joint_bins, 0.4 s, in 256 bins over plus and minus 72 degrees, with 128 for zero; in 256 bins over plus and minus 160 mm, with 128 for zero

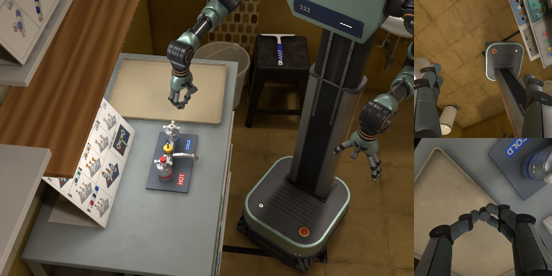R joints -14 35 105 34 -88 19, 350 -394 948, 0 0 -100, 98 -18 0, 9, tips 0 -13 145, 12 13 146, -12 13 147. L joints -32 6 130 6 -98 91, 243 249 971, -1 -2 -100, -7 -100 2, 126, tips 0 75 145, 12 -74 147, -12 -74 147. Torso joints 928. Base. Camera 1305 462 2244, -51 -40 -76, -61 79 -1

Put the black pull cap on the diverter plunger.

158 107 117 109 106 123 0 128 129 128 128 128 128 128 128 128 128 128 128 128 128 128 255 128 128 128 128 128 128 128 128 128 128 128 128 128
